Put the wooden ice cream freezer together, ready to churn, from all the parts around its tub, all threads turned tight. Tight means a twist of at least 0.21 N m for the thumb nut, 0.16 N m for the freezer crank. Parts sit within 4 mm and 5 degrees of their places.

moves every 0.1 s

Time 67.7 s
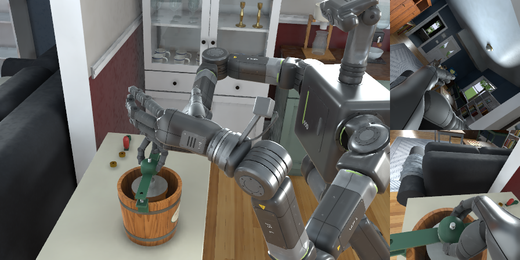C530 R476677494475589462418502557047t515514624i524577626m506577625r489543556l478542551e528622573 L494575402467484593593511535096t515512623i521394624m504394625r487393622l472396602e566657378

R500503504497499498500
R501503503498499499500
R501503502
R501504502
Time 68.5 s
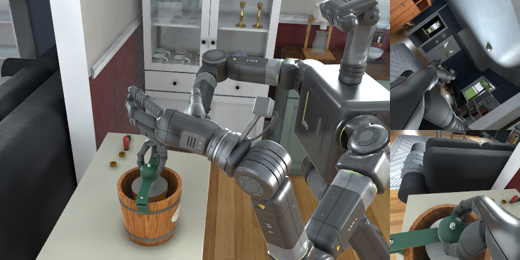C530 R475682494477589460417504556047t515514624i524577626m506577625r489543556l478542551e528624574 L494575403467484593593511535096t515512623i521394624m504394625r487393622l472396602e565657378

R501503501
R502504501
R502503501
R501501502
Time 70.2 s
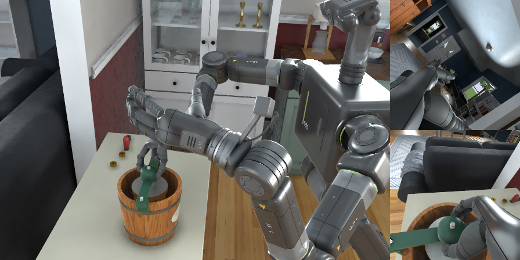C530 R475685494477589460417504556052t515512625i525579626m506579626r489543556l478542551e528626574 L494575403467484593593511535096t515512623i521394624m504394625r487393622l472396602e565657378

Rt500494500i499507500m500507500r500499502l500499502
Rr500499504
Rt500497500r501497505l501498505
Rr500499506l502497504
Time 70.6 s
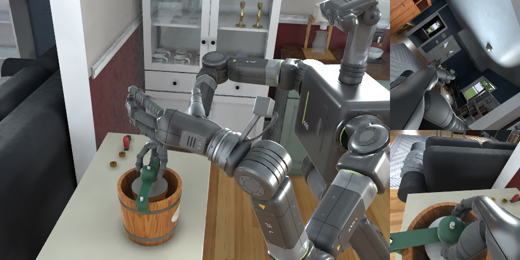C530 R475685494477589460417504556064t515506625i524586626m506586626r490541560l478541554e528626574 L494575403467484593593511535096t515512623i521394624m504394625r487393622l472396602e565657378

Rl501499505
Rt500501500r500501503l500500504
Rr500500502l500500502
Rr500500502l500500501
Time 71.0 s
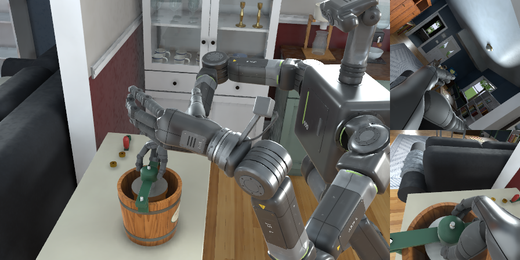C530 R475685494477589460417504556064t515507625i524586626m506586626r490540565l478539559e528626574 L494575403467484593593511535096t515512623i521394624m504394625r487393622l472396602e565657378

hold
Rr500500501
R502495502
R503486503
R503475504
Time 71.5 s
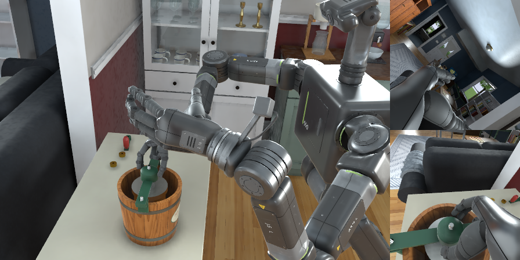C530 R476682495477589460417504556063t515507625i524586626m506586626r490540566l478539559e528625574 L494575403467484593593511535096t515512623i521394624m504394625r487393622l472396602e565657378

R503463504
R502456503e502476505
R500452500e501473501
R499455498e500476497
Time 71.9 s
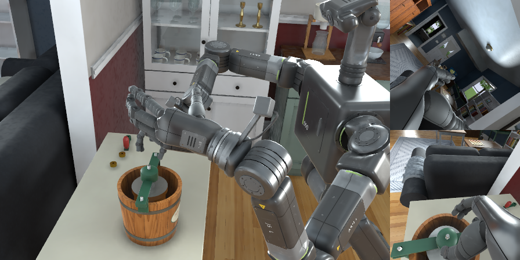C530 R476664495477589460417504556063t515507625i524586626m506586626r490540566l478539559e529616576 L494575403467484593593511535096t515512623i521394624m504394625r487393622l472396602e565657378

R499464497e500481496
R500476498
R500488500
hold
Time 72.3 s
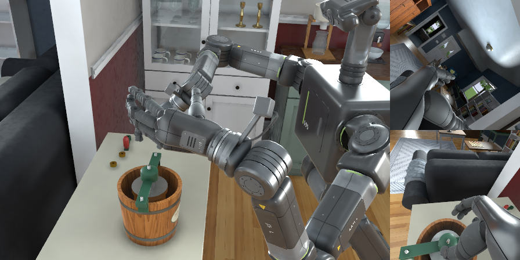C530 R475656494477589460417504556063t515507625i524586626m506586626r490540566l478539559e529611575 L494575403467484593593511535096t515512623i521394624m504394625r487393622l472396602e566657378

hold
R501498501
hold
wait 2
R502500502
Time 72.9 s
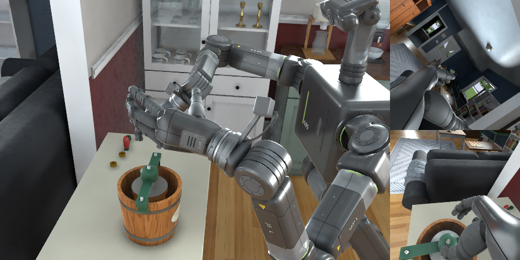C530 R475656494477589460417504556063t515507625i524586626m506586626r490540566l478539559e529611575 L494575403467484593593511535096t515512623i521394624m504394625r487393622l472396602e566657378

hold
hold
hold
B500499502
